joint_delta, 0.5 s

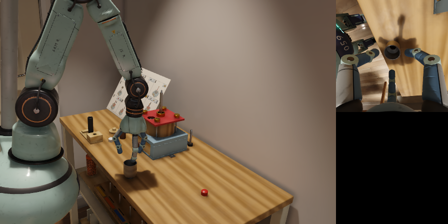R joints 17 9 141 5 26 26, 256 -84 102, -6 2 -100, 68 -73 -6, 66, tips 0 -41 146, 35 20 146, -35 20 147. Torso joints 283. Base. Camera -203 -941 641, 54 76 -36, 82 -57 5

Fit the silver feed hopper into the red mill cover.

R497581509523411473499t500500500i500500500m500500500 B500500500
